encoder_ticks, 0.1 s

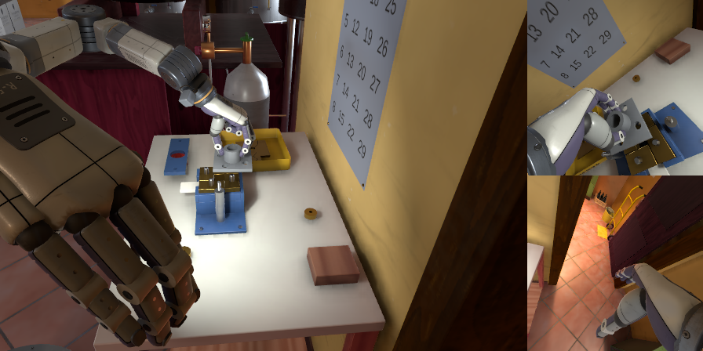R joints 97 13 -57 78 55 -106 52, 624 -35 399, 0 0 -100, 100 0 0, 96, tips 15 -12 123, 21 106 124, 4 106 125, -13 107 122, -28 104 102. L joints 72 102 -77 118 61 -60 55, 434 528 150, 1 0 -100, -88 -48 -1, 32, tips 15 -23 124, 25 -69 125, 6 -70 125, -10 -43 56, -22 -41 51. Torso joints 637. Base. Camera 785 -161 598, -30 77 -56, 92 38 3
3152,2196,1398,2940,2675,845,2638,96,15,-12,123,21,106,124,4,106,125,-13,107,122,-28,104,102,2870,3205,1167,3391,2741,1370,2677,32,15,-23,124,25,-69,125,6,-70,125,-10,-43,56,-22,-41,51,637,0,0,2048

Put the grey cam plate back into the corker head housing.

3152,2196,1398,2941,2675,845,2638,96,15,-12,123,21,106,124,4,106,125,-13,107,122,-28,104,102,2865,3243,1149,3461,2717,1373,2722,17,19,-62,108,21,-49,119,5,-51,118,-11,-43,56,-21,-41,52,638,0,0,2048
